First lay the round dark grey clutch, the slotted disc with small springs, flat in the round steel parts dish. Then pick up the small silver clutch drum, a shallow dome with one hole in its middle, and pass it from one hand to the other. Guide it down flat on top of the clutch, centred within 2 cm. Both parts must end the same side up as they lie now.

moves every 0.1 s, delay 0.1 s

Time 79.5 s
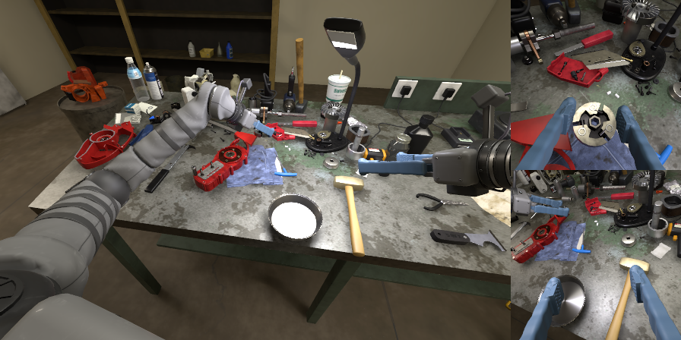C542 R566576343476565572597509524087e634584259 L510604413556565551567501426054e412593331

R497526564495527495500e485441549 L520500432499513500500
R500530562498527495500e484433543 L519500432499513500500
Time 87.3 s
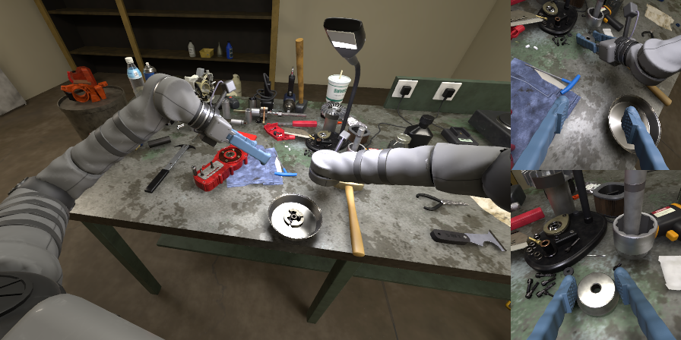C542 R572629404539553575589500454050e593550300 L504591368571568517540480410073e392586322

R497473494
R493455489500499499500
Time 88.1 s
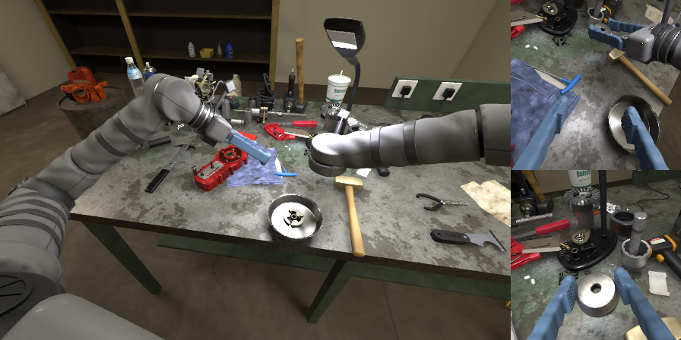C542 R558605389530551580595485473050e595527295 L504591368571568517540480410073e392586322

R461497464496481487500
R461498465495481487500
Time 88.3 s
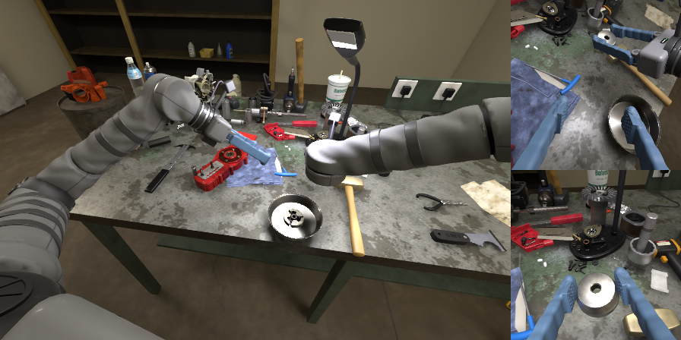C542 R551605383525551582596477485050e593523294 L504591368571568517540480410073e392586322

R461498465495481486500 L501500499
R461498465495481486500e481476497 L508499497
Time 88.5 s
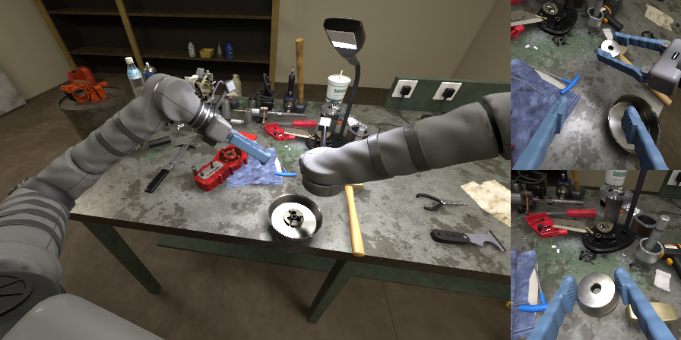C542 R545604377520551583595469496050e591520294 L504591368571568517540480410073e392586322

R461498464496481486500e479475496 L517498494
R461498465495481487500e478476496 L527497491
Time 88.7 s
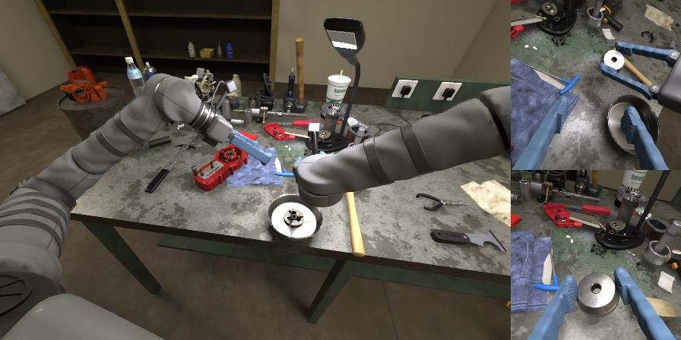C542 R540604372516552584593463505050e588515293 L506591367571568517540480410073e393586324

R463498466495482488500e480479496 L532497488
R469498472496485490500 L531497489
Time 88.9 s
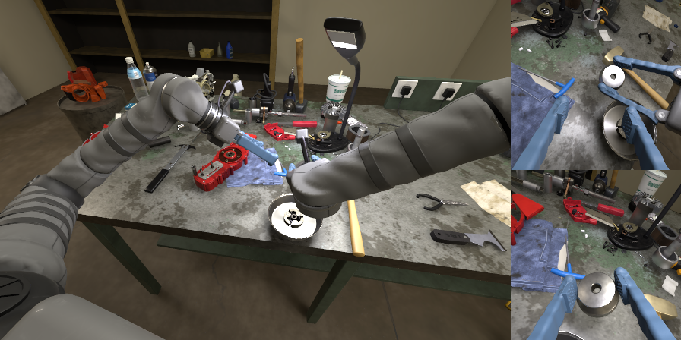C542 R533604367511553584589457516050e584512293 L511591365571568517540480410073e397587326

R476498478497488492500 L525497491
R486499487 L516498495
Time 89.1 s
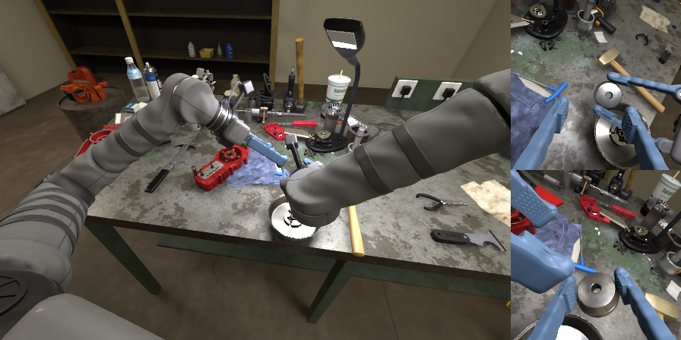C542 R528603362507554584584452525050e581509292 L517590363571568517540480410073e401588328

hold
R498500498
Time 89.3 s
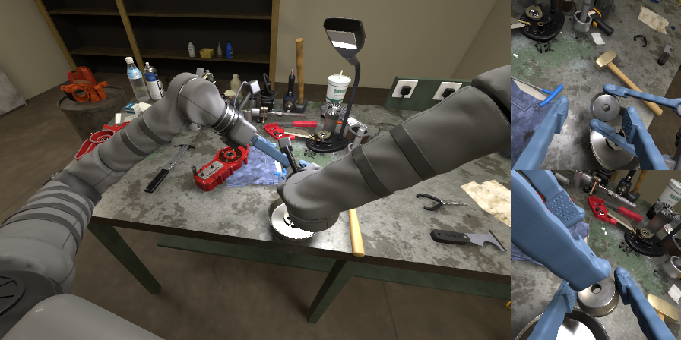C542 R527603361506555583583451526050e581508292 L518590363571568517540480410073e403588329

hold
hold
hold
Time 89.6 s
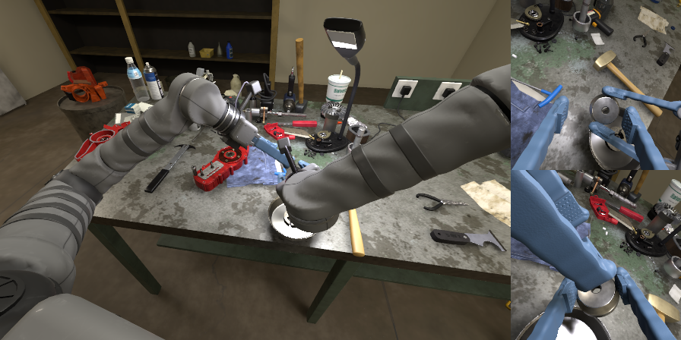C542 R527603361506555583583451526050e581508292 L518590363571568517540480410073e403588329

L505508494
L511516489
L517523486
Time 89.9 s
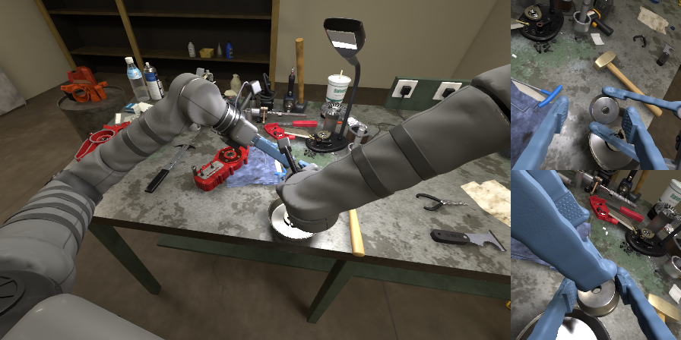C542 R527603361506555583583451526050e581508292 L519591362571568517540480410073e403589329

L518524489e512518498
L518523493
